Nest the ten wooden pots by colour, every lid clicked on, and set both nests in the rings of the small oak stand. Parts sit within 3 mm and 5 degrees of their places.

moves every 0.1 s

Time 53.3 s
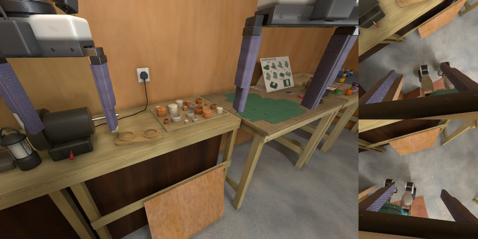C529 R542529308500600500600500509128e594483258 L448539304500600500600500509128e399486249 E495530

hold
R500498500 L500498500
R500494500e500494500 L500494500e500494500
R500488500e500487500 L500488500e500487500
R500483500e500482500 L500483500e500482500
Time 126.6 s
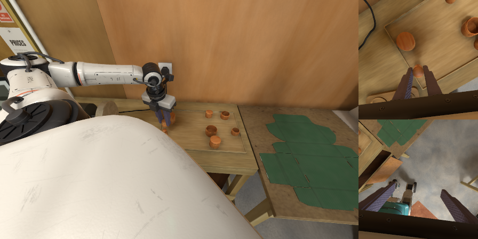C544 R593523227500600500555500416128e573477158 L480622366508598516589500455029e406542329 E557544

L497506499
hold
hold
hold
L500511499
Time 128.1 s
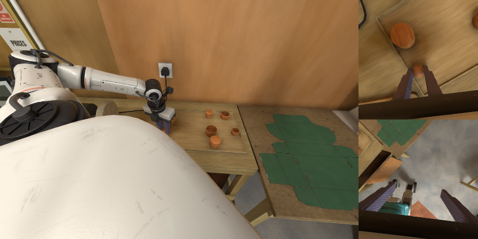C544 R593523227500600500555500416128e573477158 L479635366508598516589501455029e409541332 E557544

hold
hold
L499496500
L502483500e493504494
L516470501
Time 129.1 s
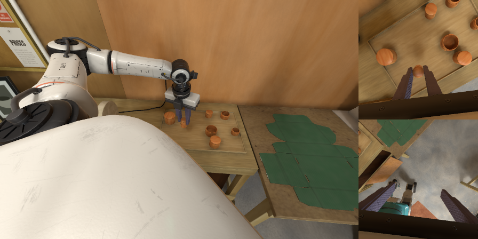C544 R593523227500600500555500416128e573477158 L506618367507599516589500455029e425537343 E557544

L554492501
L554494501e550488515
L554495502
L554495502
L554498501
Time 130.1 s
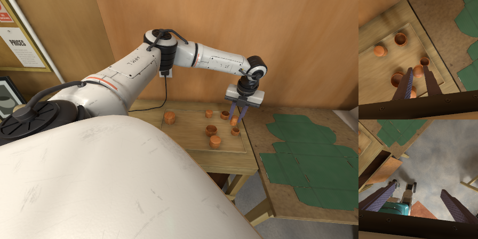C544 R593523227500600500555500416128e573477158 L564617368508598516589500455029e484533347 E557544

L524510501
L510510502
L503506502
hold
hold
hold
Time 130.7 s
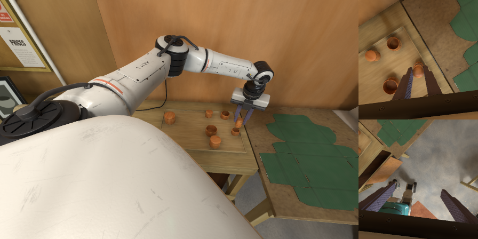C544 R593523227500600500555500416128e573477158 L569620368509598517589500455029e491536345 E557544

hold
hold
L500511500
L500522500501500499500e502506499
L501525500
L501521500
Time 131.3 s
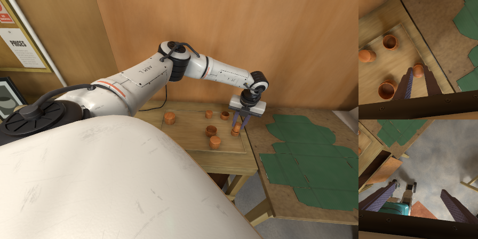C544 R593524227500600500555500416128e573477158 L569630368509598517589500455029e492539344 E557544

L500517500
L499513500500500500510
L500507500
hold
L500500500
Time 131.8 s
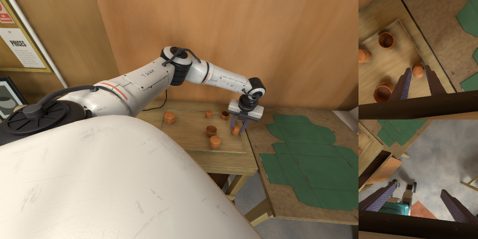C544 R593524227500600500555500416128e573477158 L569634368509598517589500455039e493543344 E557544

hold
hold
L500487500500501500511
L498475503
L488473514502503499500
L477478527504505498500
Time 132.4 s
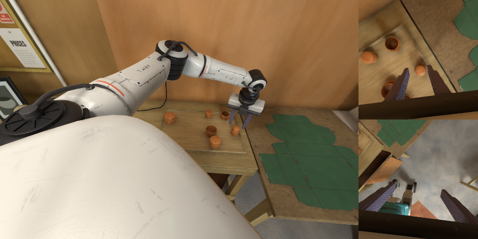C544 R593524227500600500555500416128e573477158 L567626371510598519588500453050e489538346 E557544

L469486536504505497500
L466494540504505497500
L465500541504505498500
L466503540504506498500
L469506536504505498500
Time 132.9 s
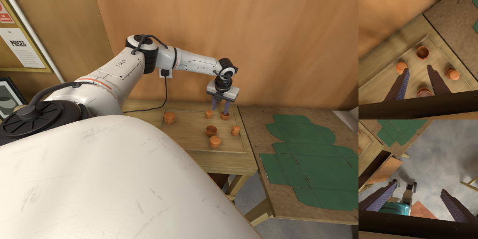C544 R593524227500600500555500416128e573477158 L549623392518595525583499444050e469538351 E557544

L474507531503504498500
L483509520502503499500
L492510509
L498507503501500500500
hold
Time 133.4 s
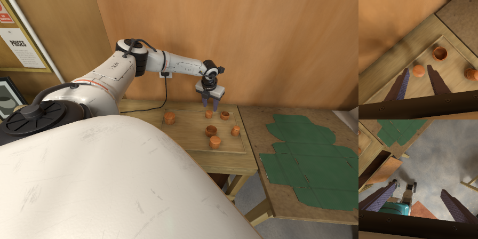C544 R593524227500600500555500416128e573477158 L540627402521594527580500440050e463540351 E557544

hold
hold
L500511500
L500523500
L500526500
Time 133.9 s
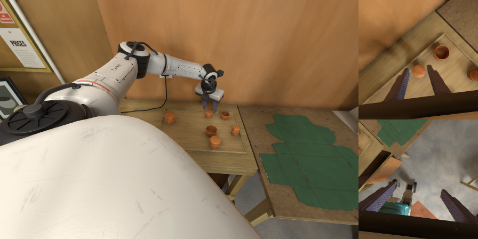C544 R593524227500600500555500416128e573477158 L540632402521594527580500440050e464542351 E557544

L500521500e506505499
L500511500
L501502500
L500500500
L500501500500500500478
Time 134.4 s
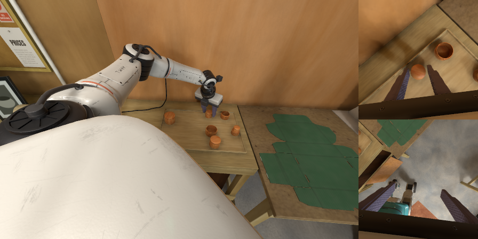C544 R593523227500600500555500416128e573477158 L541637402521594527580500440050e466543351 E557544

hold
hold
hold
hold
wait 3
L501488499
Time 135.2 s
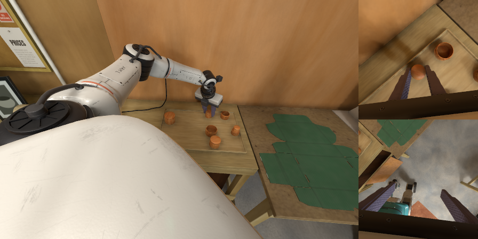C544 R593523227500600500555500416128e573477158 L540637402521594527580500440039e466543351 E557544

L504475495
L513466485
L522465474
L529471467
L533478463
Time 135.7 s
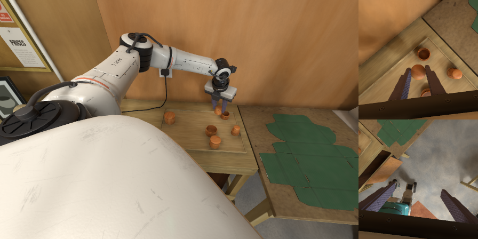C544 R593523227500600500555500416128e573477158 L551620390521594528580500440039e467536351 E557544

L535485460
L535490460e528492495
L532496463e528494494
L527501469e524499494
L517507480e518501495
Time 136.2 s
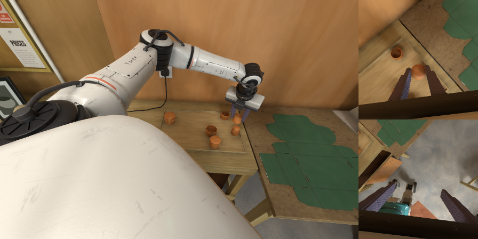C544 R593523227500600500555500416128e573477158 L568617370520594528580500440039e481534348 E557544

L508509490e509502497
Re499499500 L503506497e502504499
hold
hold
hold
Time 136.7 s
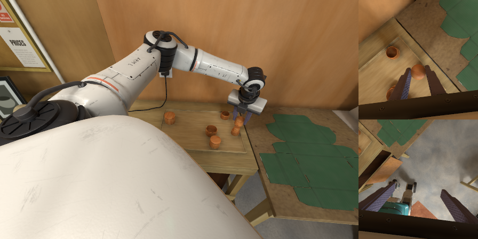C544 R593523227500600500555500416128e573476158 L569619369521594527580500440039e484534348 E557544

L500509500
L500517499
L500519499
L500516500
L500514500
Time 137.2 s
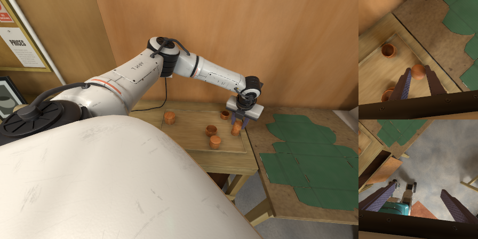C544 R593523227500600500555500416128e573476158 L569628369521594527580500440039e485538347 E557544

L500512501
L500510501
L500507500
L500506500
L500507500
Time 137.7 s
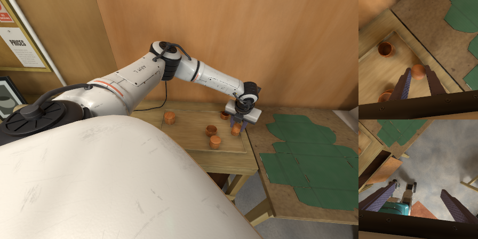C544 R593523227500600500555500416128e573477158 L570632369521594528580500440039e486540347 E557544

L500507500
L500510500
L500510501
hold
hold
L500499500
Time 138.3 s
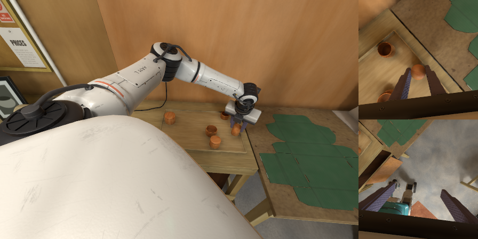C544 R593523227500600500555500416128e573477158 L570633369521594528580500440039e487541347 E557544

L499488501
L499472507500500500500
L497461514
L494466526
L492477538500500499500
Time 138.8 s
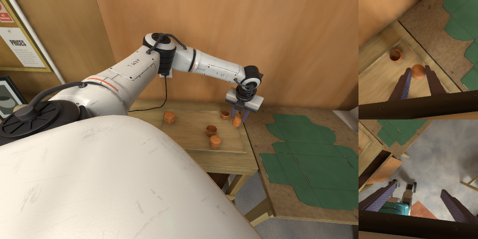C544 R593523227500600500555500416128e573477158 L568619376521594528580500440039e482535348 E557544

L491487544
L491493544501500500500
L492499538502500500500
L494503531
L496507519
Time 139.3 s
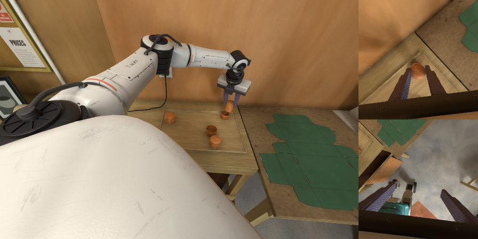C544 R593523227500600500555500416128e573476158 L563616397522593528580500440039e482537348 E557544

L498508508
L500505502
hold
L500500500
hold
L500502500
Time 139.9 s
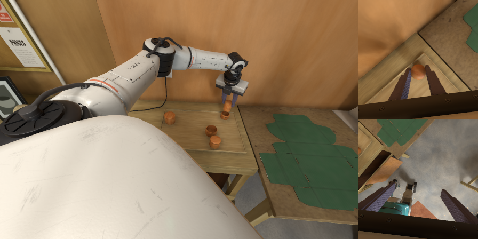C544 R593523227500600500555500416128e573476158 L563618399522593529580500440039e482538348 E557544

L500510500
L500520500
L501523500
L500522500
L500518500
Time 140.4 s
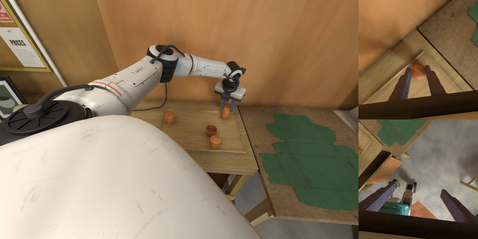C544 R593523227500600500555500416128e573476158 L563627399522593529580500440039e484543347 E557544

L500514500500500500510
L500507500
hold
hold
L500500500
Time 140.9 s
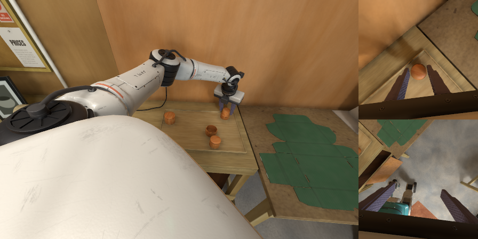C544 R593523227500600500555500416128e573476158 L563631399522593529580500440049e485545347 E557544

hold
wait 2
L499490499500500500511e495490501
L497480495
L490478480
L483484464
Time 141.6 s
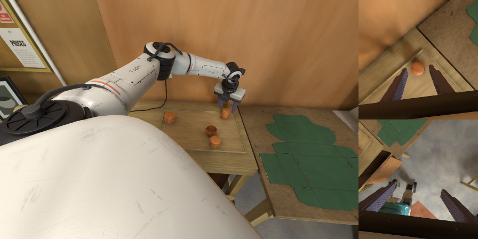C544 R593524227500600500555500416128e573477158 L561625395522593529580500440060e480540349 E557544

L479490457499500500500
L478495455
L478498454499500501500
L478500454
L478502454
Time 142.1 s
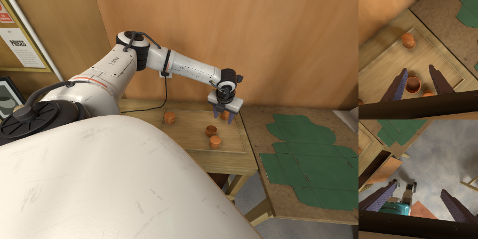C544 R593524227500600500555500416128e573477158 L550622371522593529580500440060e464535351 E557544

L479504456499500501500
L481506461e490499500
L485509468e494499500
L490510480
L495510491499500501500
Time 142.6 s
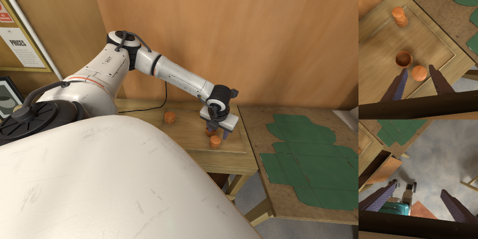C544 R593523227500600500555500416128e573477158 L541625352521593528580500440060e458535351 E557544

L499506497
hold
hold
L500500500
L500502500
L500511500
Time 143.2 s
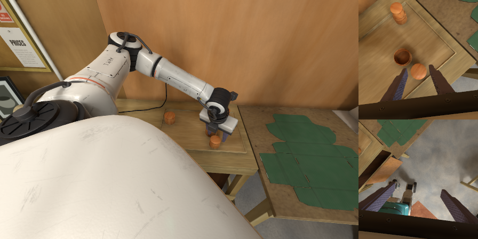C544 R593523227500600500555500416128e573476158 L540627351521594528580500440060e459536351 E557544

L500520500
L500522500
L500519500500500500478
L500511500
L499504500
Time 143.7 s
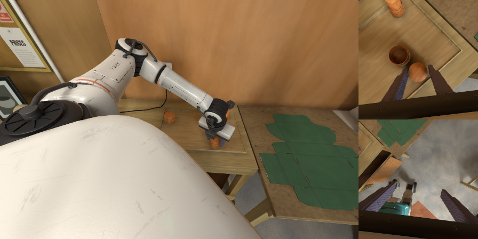C544 R593523227500600500555500416128e573476158 L540636351520594528580500440048e462540351 E557544

hold
hold
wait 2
L500488500
L501474503
L506464513
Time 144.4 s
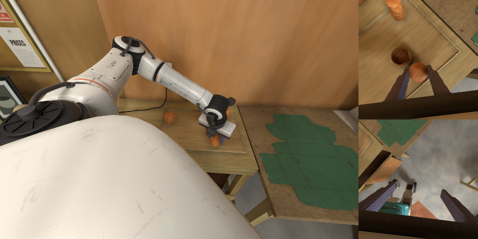C544 R593523227500600500555500416128e573477158 L540631352521594528580500440048e460538351 E557544

L512461525
L517468536
L521476543e513489499
Re500500500 L524482546
L524486548
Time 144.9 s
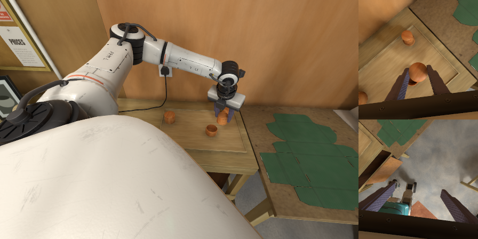C544 R593522227500600500555500417128e573476158 L550614372520594527580500440048e464531351 E557544

L524492549
L523497549
L521500545
L518504538
L512508524
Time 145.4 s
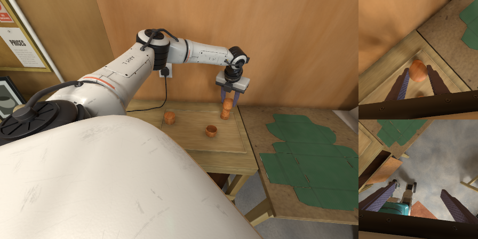C544 R593523227500600500555500416128e573476158 L562613396520594527580500440048e481534348 E557544

L505510511
L501507504
hold
hold
hold
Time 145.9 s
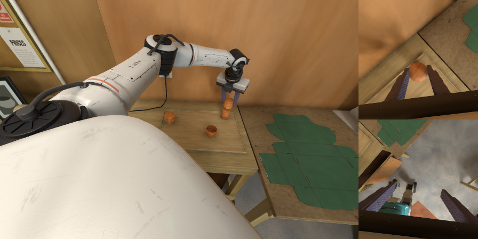C544 R593523227500600500555500416128e573476158 L563616399521594528580500440048e484536348 E557544

L500510500
L500519499
L500521499
L500518500
L500516500
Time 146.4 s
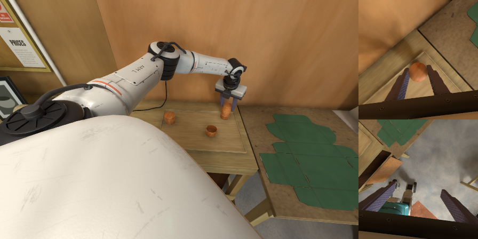C544 R593523227500600500555500416128e573477158 L563625399520594528580500440048e485540347 E557544

L500515500
L500512500
L500508500
L500506500
L500507500
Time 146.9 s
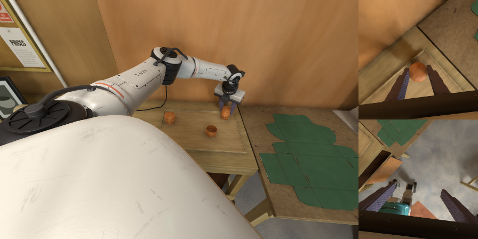C544 R593523227500600500555500416128e573477158 L563630399521594528580500440048e486544347 E557544

L501508501
L500510501
hold
hold
hold
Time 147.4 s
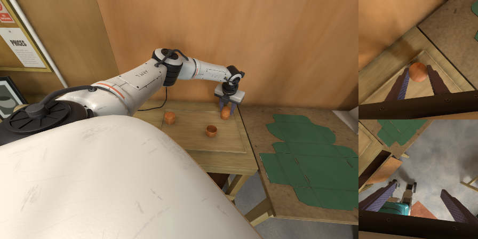C544 R593523227500600500555500416128e573477158 L564631400521594528580500440048e487545347 E557544

L499497500
L498483499500498500500
L493467493500492500500
L486459484500486500500
L477467473500484500500
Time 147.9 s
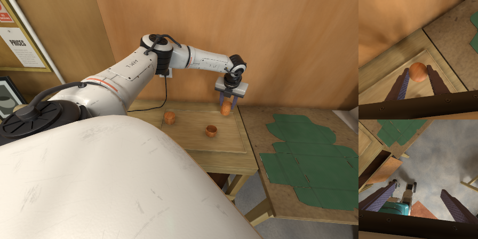C544 R593523227500600500555500416128e573477158 L559617395517593532588500452048e481537349 E557544

L469480464500483500500
L466490459500483500500
L465495458500483500500
L468500462499484500500
L473505468499486501500e489495500
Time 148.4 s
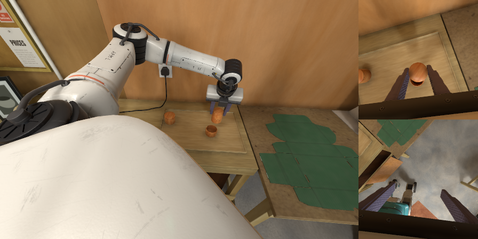C544 R593523227500600500555500416128e573476158 L542613373508593536598499481048e465531351 E557544

L483509480499491501500e497498500
L492509490500495501500
L497507496
L499503498
L500500500
hold
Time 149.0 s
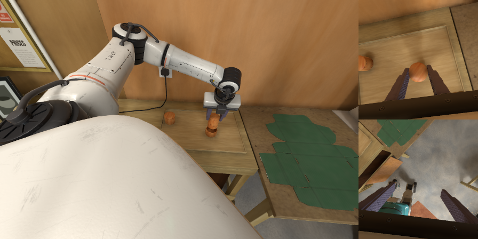C544 R593523227500600500555500416128e573477158 L538616369504593536599500488048e464531351 E557544

L500501500
L500509500
L500518500
L500523500
L500523500
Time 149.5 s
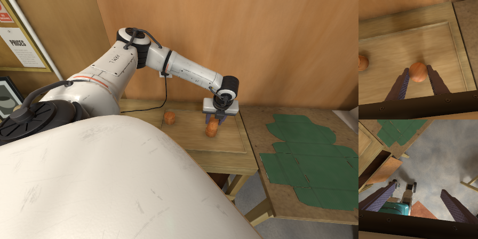C544 R593523227500600500555500416128e573477158 L538625369504593536599501488048e466533351 E557544

L500519500
L500514500500500499510
L500507500
hold
L500500500
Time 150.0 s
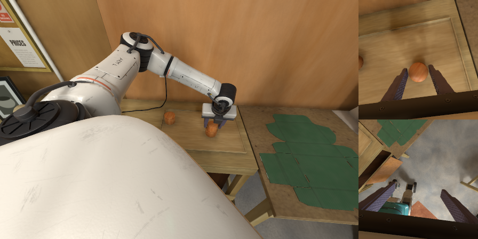C544 R593523227500600500555500416128e573477158 L538629369505593536599500488058e467536351 E557544

hold
hold
L500488500500500500511
L499474500
L494464502498497500500
L486462505496494500500
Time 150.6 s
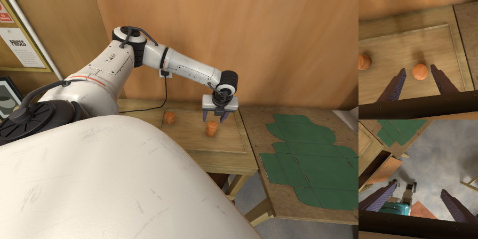C544 R593523227500600500555500416128e573477158 L536617370504594535600499491069e463533351 E557544

L471475512496493500500
L457491517496493500500
L450500520495492500500
L450503520495492500500
L451506520496492501500
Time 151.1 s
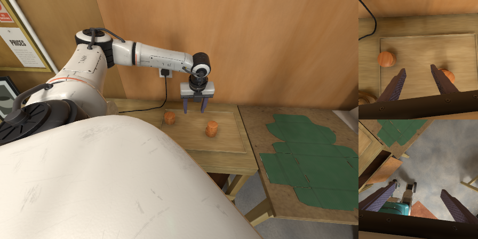C544 R593523227500600500555500416128e573477158 L512614380500596527600498505069e441533349 E557544

L451509520496492501500
L451512520496492500500
L453514519496492500500
L460516516496493500500
L468518513497494500500
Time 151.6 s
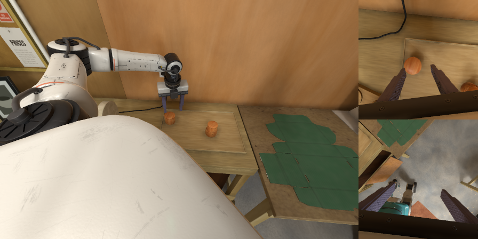C544 R593523227500600500555500416128e573477158 L487621390497598519598499520069e425538343 E557544

L481517508498496501500
L492514503499498501500
L499508501
hold
hold
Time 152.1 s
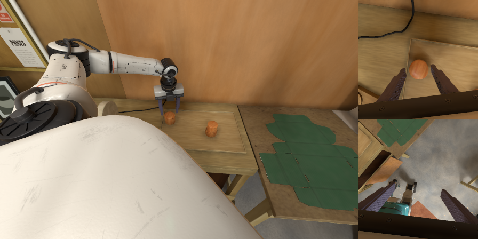C544 R593523227500600500555500416128e573477158 L484626391496598517597500522069e425538343 E557544

L501510500
L501519500
L500521500
L500518500500500500478
L500512500
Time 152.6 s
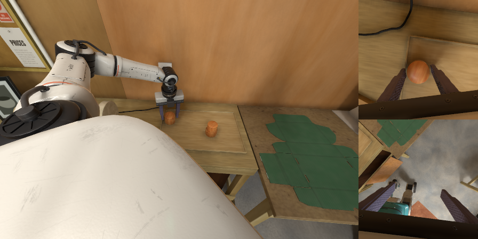C544 R593523227500600500555500416128e573477158 L484636391496598517597500522069e427539344 E557544

hold
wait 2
L500500500
hold
hold
L501489499
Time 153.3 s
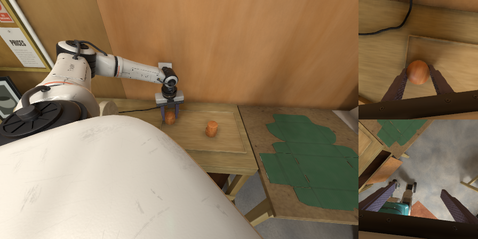C544 R593523227500600500555500416128e573477158 L484636391496598517597500522058e428539344 E557544

L504477498
L513468494
L523464491
Re500500501 L532468487e516490507
L538474484
